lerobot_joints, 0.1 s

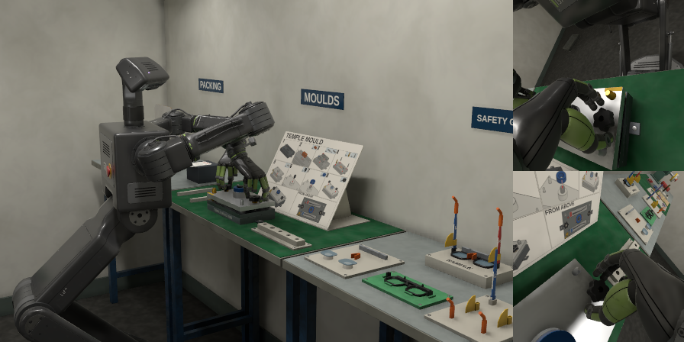R joints 111 5 -109 103 92 -103 156, 419 -35 83, 1 2 -100, 43 -90 -1, 47, tips 14 16 124, 24 78 125, 6 78 125, -10 40 63, -21 38 57. L joints 96 47 -95 98 131 -86 -88, 386 158 88, -1 -2 -100, 73 68 -1, 47, tips 15 -16 125, 24 -78 126, 7 -77 126, -10 -41 64, -22 -40 57. Torso joints 310. Base. Camera -385 -1927 600, 39 90 -20, 92 -39 -1
{"right_j1.pos": 111.0, "right_j2.pos": 5.4, "right_j3.pos": -109.0, "right_j4.pos": 102.7, "right_j5.pos": 92.1, "right_j6.pos": -102.6, "right_j7.pos": 156.5, "right_grip.pos": 49, "right_thumb_x.pos": 14.3, "right_thumb_y.pos": 15.9, "right_thumb_z.pos": 124.0, "right_index_x.pos": 23.9, "right_index_y.pos": 77.5, "right_index_z.pos": 125.1, "right_middle_x.pos": 6.2, "right_middle_y.pos": 78.1, "right_middle_z.pos": 125.3, "right_ring_x.pos": -10.2, "right_ring_y.pos": 40.5, "right_ring_z.pos": 62.8, "right_little_x.pos": -21.3, "right_little_y.pos": 38.4, "right_little_z.pos": 56.9, "left_j1.pos": 95.8, "left_j2.pos": 46.6, "left_j3.pos": -95.0, "left_j4.pos": 97.9, "left_j5.pos": 131.5, "left_j6.pos": -85.9, "left_j7.pos": -87.7, "left_grip.pos": 49, "left_thumb_x.pos": 15.1, "left_thumb_y.pos": -16.0, "left_thumb_z.pos": 124.6, "left_index_x.pos": 24.1, "left_index_y.pos": -77.8, "left_index_z.pos": 125.8, "left_middle_x.pos": 6.5, "left_middle_y.pos": -77.4, "left_middle_z.pos": 125.6, "left_ring_x.pos": -9.9, "left_ring_y.pos": -40.5, "left_ring_z.pos": 63.6, "left_little_x.pos": -22.1, "left_little_y.pos": -39.9, "left_little_z.pos": 57.1, "t1.pos": 309.6, "forward.pos": 0.0, "left.pos": 0.0, "turn_left.pos": 0.0}

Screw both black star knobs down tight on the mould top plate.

{"right_j1.pos": 112.8, "right_j2.pos": 9.7, "right_j3.pos": -109.9, "right_j4.pos": 112.0, "right_j5.pos": 82.0, "right_j6.pos": -95.7, "right_j7.pos": 142.7, "right_grip.pos": 49, "right_thumb_x.pos": 14.7, "right_thumb_y.pos": 16.1, "right_thumb_z.pos": 124.0, "right_index_x.pos": 23.9, "right_index_y.pos": 77.8, "right_index_z.pos": 124.9, "right_middle_x.pos": 6.0, "right_middle_y.pos": 77.6, "right_middle_z.pos": 125.5, "right_ring_x.pos": -10.2, "right_ring_y.pos": 40.5, "right_ring_z.pos": 64.8, "right_little_x.pos": -20.6, "right_little_y.pos": 38.0, "right_little_z.pos": 58.2, "left_j1.pos": 96.4, "left_j2.pos": 53.6, "left_j3.pos": -95.7, "left_j4.pos": 104.9, "left_j5.pos": 128.8, "left_j6.pos": -73.3, "left_j7.pos": -70.0, "left_grip.pos": 48, "left_thumb_x.pos": 15.6, "left_thumb_y.pos": -15.5, "left_thumb_z.pos": 124.5, "left_index_x.pos": 24.1, "left_index_y.pos": -76.9, "left_index_z.pos": 125.8, "left_middle_x.pos": 6.6, "left_middle_y.pos": -77.3, "left_middle_z.pos": 125.6, "left_ring_x.pos": -9.9, "left_ring_y.pos": -40.2, "left_ring_z.pos": 65.2, "left_little_x.pos": -21.1, "left_little_y.pos": -39.9, "left_little_z.pos": 59.1, "t1.pos": 310.5, "forward.pos": -0.1, "left.pos": -0.2, "turn_left.pos": 0.0}
